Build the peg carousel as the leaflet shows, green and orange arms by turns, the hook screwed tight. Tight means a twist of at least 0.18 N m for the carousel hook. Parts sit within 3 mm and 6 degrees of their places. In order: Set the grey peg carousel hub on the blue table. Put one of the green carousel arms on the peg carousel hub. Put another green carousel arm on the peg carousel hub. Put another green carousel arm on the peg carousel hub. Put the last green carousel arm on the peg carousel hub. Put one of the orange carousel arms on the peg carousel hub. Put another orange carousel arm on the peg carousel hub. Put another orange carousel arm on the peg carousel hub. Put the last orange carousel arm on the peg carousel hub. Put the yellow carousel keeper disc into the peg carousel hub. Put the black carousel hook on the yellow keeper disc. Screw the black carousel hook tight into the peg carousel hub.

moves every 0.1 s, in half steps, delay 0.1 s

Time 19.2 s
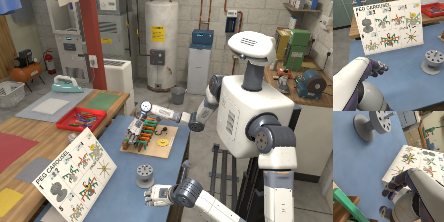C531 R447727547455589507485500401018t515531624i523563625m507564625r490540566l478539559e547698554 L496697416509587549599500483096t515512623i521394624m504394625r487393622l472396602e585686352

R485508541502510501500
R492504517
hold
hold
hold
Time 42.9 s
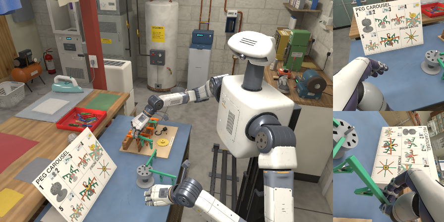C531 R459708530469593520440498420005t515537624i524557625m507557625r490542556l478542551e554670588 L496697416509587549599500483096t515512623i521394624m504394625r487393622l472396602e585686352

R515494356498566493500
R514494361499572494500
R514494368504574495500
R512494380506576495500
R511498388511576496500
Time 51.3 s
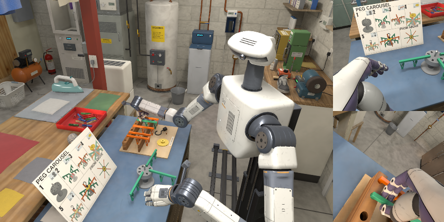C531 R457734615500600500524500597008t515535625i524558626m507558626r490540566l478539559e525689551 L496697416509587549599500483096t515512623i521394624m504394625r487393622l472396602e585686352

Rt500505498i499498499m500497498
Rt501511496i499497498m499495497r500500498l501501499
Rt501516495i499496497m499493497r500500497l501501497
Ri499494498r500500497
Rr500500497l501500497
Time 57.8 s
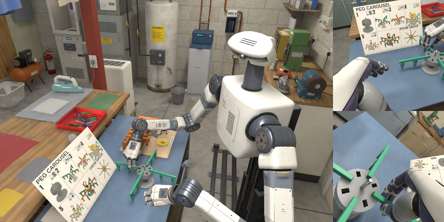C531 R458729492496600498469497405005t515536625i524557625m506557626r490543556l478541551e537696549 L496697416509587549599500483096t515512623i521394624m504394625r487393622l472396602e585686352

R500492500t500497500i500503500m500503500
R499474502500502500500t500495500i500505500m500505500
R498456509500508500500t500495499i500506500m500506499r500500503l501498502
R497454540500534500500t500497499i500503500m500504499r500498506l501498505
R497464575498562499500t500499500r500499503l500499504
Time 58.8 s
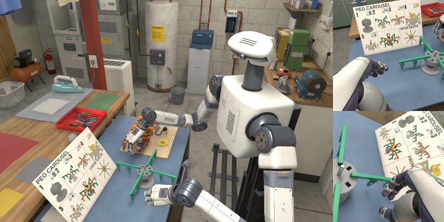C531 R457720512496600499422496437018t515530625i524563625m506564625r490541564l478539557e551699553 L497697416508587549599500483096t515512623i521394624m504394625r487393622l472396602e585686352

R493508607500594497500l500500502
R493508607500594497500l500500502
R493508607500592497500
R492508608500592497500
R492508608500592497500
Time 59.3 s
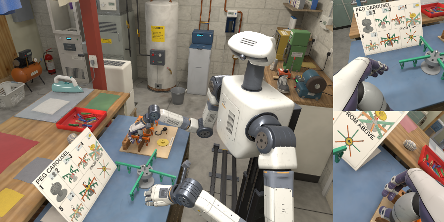C531 R455722540497600499401498516018t515530625i524563625m506563625r490541566l478539560e557704544 L497697416508587549599500483096t515512623i521394624m504394625r487393622l472396602e585686352

R493508607500592497500
R493508607501592496500e446496472
R491506606502592497500e436488485
R492506608502592497500e427482491
R493508607501592498500e417476491
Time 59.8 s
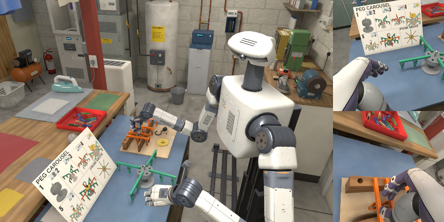C531 R454723563498600499434500575018t515530625i524563625m506563625r490541566l478539560e547704536 L496697416508587549599500483096t515512623i521394624m504394625r487393622l472396602e585686352

R491508606500592497500e410466497
R492506601500588497500
R492506591502580497500
R495514566502558497500
R496520539501536498500
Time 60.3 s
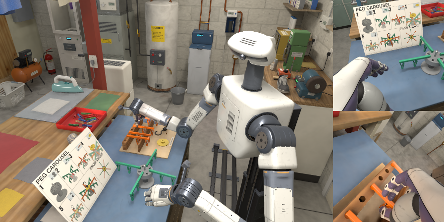C531 R453725589499600499502501600018t515530625i524563625m506563625r490541566l478539560e527696536 L496697416509587549599500483096t515512623i521394624m504394625r487393622l472396602e585686352

R498516516
R499506504
hold
R501500498500500500500
hold
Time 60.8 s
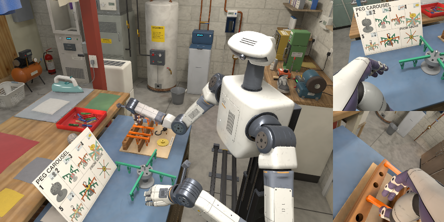C531 R452728596500600500524500597018t515530625i524563625m506563625r490541566l478539560e522692538 L496697416509587549599500483096t515512623i521394624m504394625r487393622l472396602e585686352

R500508500
R500520500
R500530500
R500530500
R500522500
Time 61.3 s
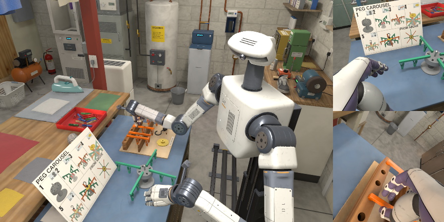C531 R452731596500600500524500597018t515530625i524563625m506563625r490541566l478539560e522693537 L496697416509587549599500483096t515512623i521394624m504394625r487393622l472396602e585686352

R500512500
hold
hold
Rt500506500i500496500m500495500
hold
Rt500506500i500495500m500495500
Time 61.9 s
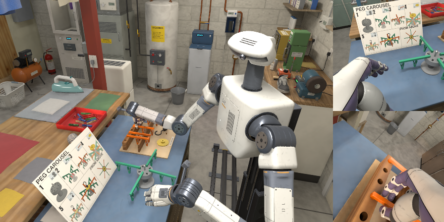C531 R453734596500600500524500597016t515531625i524562625m506562625r490541566l478539560e523693537 L496697416509587549599500483096t515512623i521394624m504394625r487393622l472396602e585686352

Rt500505500i500495500m500495500
Rt500501500i500495500m499500500
Rt501504498i500499499m500499499
Rt501510497i499498499m500497498r500500498l501500498
Rt502515495i499496498m500494497r500500497
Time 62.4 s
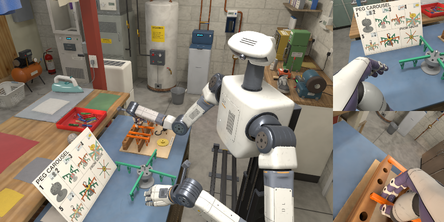C531 R453733596500600500524500597007t515535625i524557625m506558625r490541566l478539560e523693537 L496697416509587549599500483096t515512623i521394624m504394625r487393622l472396602e585686352

Ri499494498m499493497l501500497
Ri499493498r500500497l501500497
R500496500r500500497
R500474500m500493497r500500497l500500498
R500448497r500500497l500500498
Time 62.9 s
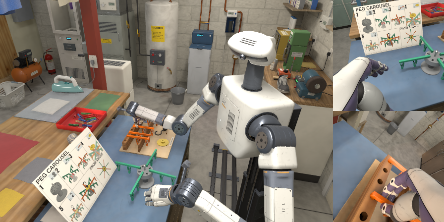C531 R453733596500600500524500597005t515537624i524557626m506558625r490540562l479539556e523693537 L496697416509587549599500483096t515512623i521394624m504394625r487393622l472396602e585686352

R500418490500494500500
R502404477500484500500t501513496r500501497l500501498
R509408444500462500500
R513430412501442498500e551534485
R515456389501428498500i498494497r500501498l500501499e568542483
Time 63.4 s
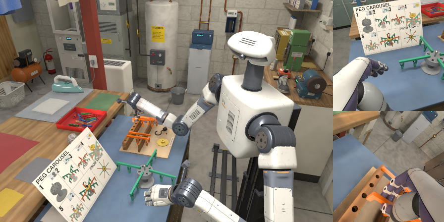C531 R453714589499600500508500600005t515537624i524557626m506558625r490541558l479540553e523694536 L496697416509587549599500483096t515512623i521394624m504394625r487393622l472396602e585686352

R516476385501422498500
R516490382500420500500
R516496385500420500500r499501499l500501499e575526503
R517500383498420499500e571520515
R517500383500418500500e564514518
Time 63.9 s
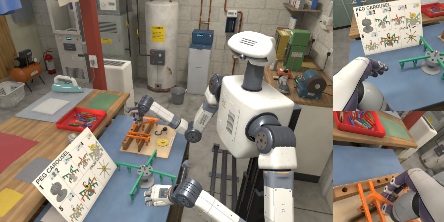C531 R457709562499600502447498585005t515537624i523557625m506557625r490542556l478541551e540702533 L496697416509587549599500483096t515512623i521394624m504394625r487393622l472396602e585686352

R517500383500420500500e553512512
R516500382500420500500e545506513
R516500382498420499500e533500530
R514500384498420499500e523494537
R516500385500420500500
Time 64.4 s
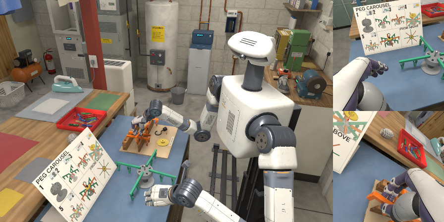C531 R460708537499600502409498541005t515537624i523557625m506557625r489543556l478542551e552704537 L496697416509587549599500483096t515512623i521394624m504394625r487393622l472396602e585686352

R516500385500420500500
R516504382498420499500
R513512385498422499500
R512538407498436499500
R509562432500454500500
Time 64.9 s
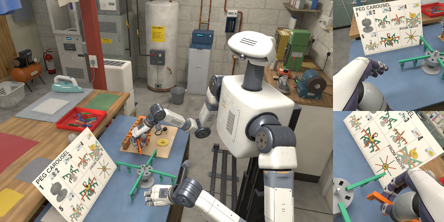C531 R464709509498600502403499477005t515537624i523557625m506557625r489543556l478542551e552703543 L496697416509587549599500483096t515512623i521394624m504394625r487393622l472396602e585686352

R505570464498474499500
R502556487
R501534498
hold
hold
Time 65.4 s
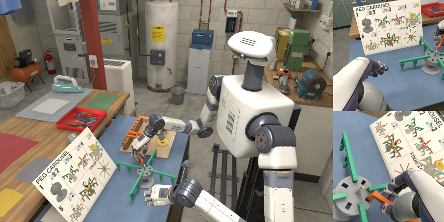C531 R465721500499600501410499456005t515537624i523557625m506557625r489543556l478542551e556703544 L496697416509587549599500483096t515512623i521394624m504394625r487393622l472396602e585686352

hold
R499500502
R500502503502500504500
R500504503
R502508501503500502500
R502510501
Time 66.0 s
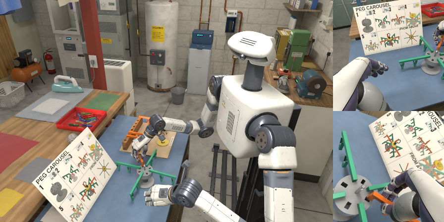C531 R465722500497600502410498456005t515537624i523557625m506557625r489543556l478542551e557703545 L496697416509587549599500483096t515512623i521394624m504394625r487393622l472396602e585686352

R500512500
R500512500
R500512500
R500512500
R500512500
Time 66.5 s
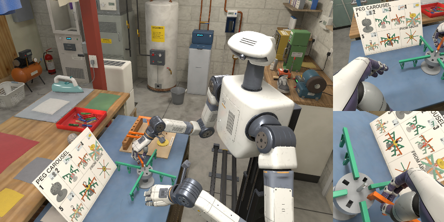C531 R465725501497600503410498456005t515537624i523557625m506558625r489543556l478542551e558703545 L496697416509587549599500483096t515512623i521394624m504394625r487393622l472396602e585686352

R500514500
R500514500
R500512500
R500512500
R500512500
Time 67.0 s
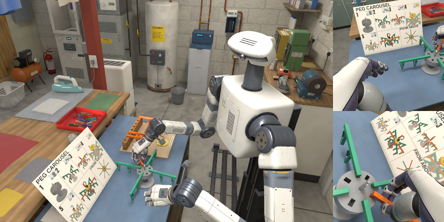C531 R465728500497600503410498456005t515537624i523557625m506558625r489543556l478542551e559703545 L496697416509587549599500483096t515512623i521394624m504394625r487393622l472396602e585686352

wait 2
R500502500
Rt500513496i499495499r500501500
hold
Rt500506498i500497499m500496498
R499500502t501500500i500500499m500499500r500499500
Rt500498500i500502500m500502500
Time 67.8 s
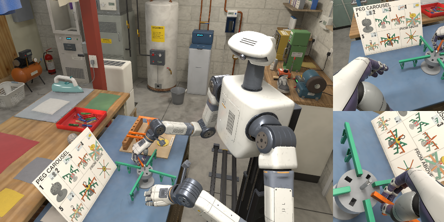C531 R465729500497600503410498456005t514537625i523557625m506558625r490543556l478542551e559703544 L497697416509587549599500483096t515512623i521394624m504394625r487393622l472396602e585686352

R500498500t500496500i500504500m500504500
R500486500t500496500i500505500m500505500
R499464502t500496500i500502500
R491452528501490506500i500501500r500499502l500499501
R480458570505472514500r500498506l501498505
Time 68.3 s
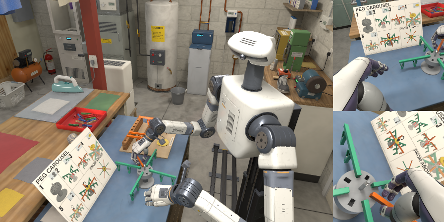C531 R465726501497600503410498456016t514532625i523562625m507563626r490542556l478542551e558703545 L496697416509587549599500483096t515512623i521394624m504394625r487393622l472396602e585686352

R469478612508458519500r500499505l501499504e500454607
R464498633512450521500l500500504e504442615
R462510641513448522500r500500502l500499504e508434610
R460514640515448524500r500500502e500428600
R460514640518450523500r500500502l501499503e493432582
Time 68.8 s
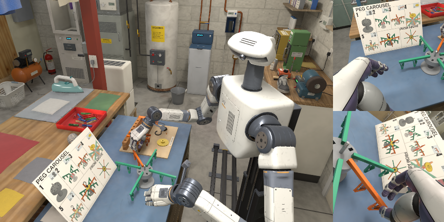C531 R458722525481598507430491429017t514531625i523562625m507563626r490541562l478540557e557692567 L496697416509587549599500483096t515512623i521394624m504394625r487393622l472396602e585686352

R460514640520450523500r500500502e486442562
R463514637523452522500r500500502
R466512626523454522500r500500502
R472516601520464517500
R481522566514476511500
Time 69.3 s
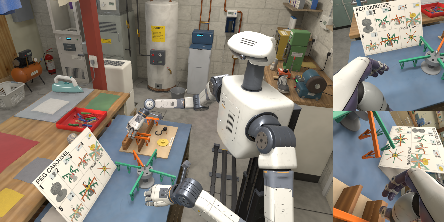C531 R448725558460591511465496407017t514531625i523562625m507563626r490540565l479539560e554679581 L496697416509587549599500483096t515512623i521394624m504394625r487393622l472396602e585686352

R490522530
R497512510503494502500
hold
hold
hold
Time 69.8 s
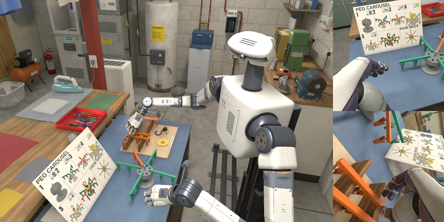C531 R446728567454588511476500403017t514531625i523562625m507563626r490540566l479539560e551678582 L496697416509587549599500483096t515512623i521394624m504394625r487393622l472396602e585686352

R501512498
R500524497501502498500
R500530497
R500526497
R500516500
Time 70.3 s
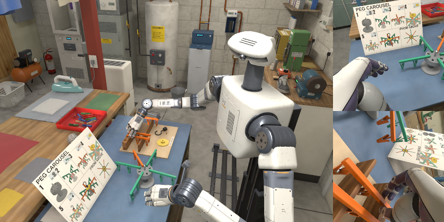C531 R446732567455589512475500403017t514531625i523562625m507563626r490540566l479539560e550679580 L496697416509587549599500483096t515512623i521394624m504394625r487393622l472396602e585686352

hold
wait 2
Rt501506500i500496501m500494500
hold
Rt500506500i500495500m500494500
Rt500506499i500493499m500494499
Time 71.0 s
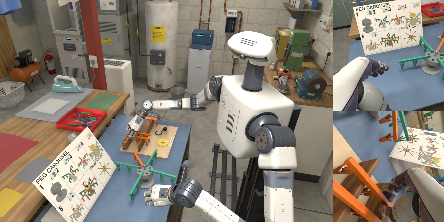C531 R446734567455588512475500403010t515535625i524560626m507559626r490540566l479539560e550680580 L496697416509587549599500483096t515512623i521394624m504394625r487393622l472396602e585686352

Rt500501499i500493499m500499499
Rt500506498i499497499m499497498
Rt501512496i499497498m499496497r500500498l500500498
Rt502517495i499496498m499493497r500500497l501500497
Ri499495498
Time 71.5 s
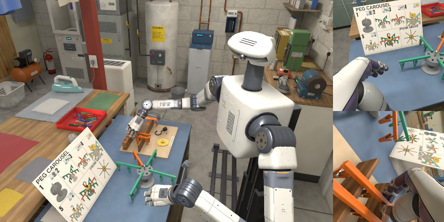C531 R446734567455588512475500403006t514535625i524556626m506557625r490540565l479539559e550680580 L496697416509587549599500483096t515512623i521394624m504394625r487393622l472396602e585686352

Rt502514496i499494498r500500497l501501497
R500488500r500500497
R500466500l500500498
R502436497500498500500r500500497l500500498
R506410492
